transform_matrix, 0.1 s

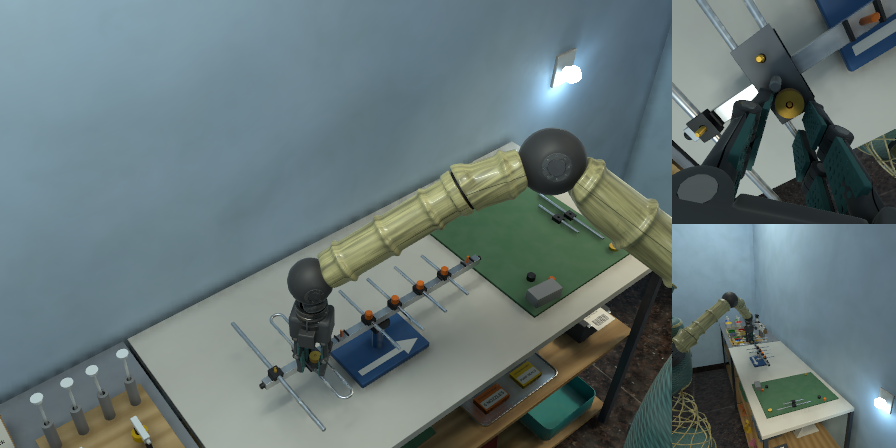R 769 243 950, 0 0 -100, -87 -49 0, 31. Base. Camera 51 966 2231, 50 -55 -67, -74 -67 0
matrix: 0.487 -0.874 0.001 0.769 -0.874 -0.487 0.000 0.243 0.001 -0.001 -1.000 0.950; gripper: 0.031
base: 0.000 0.000 0.000

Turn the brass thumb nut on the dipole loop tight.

matrix: 0.701 -0.714 0.001 0.765 -0.714 -0.701 0.000 0.240 0.001 -0.001 -1.000 0.949
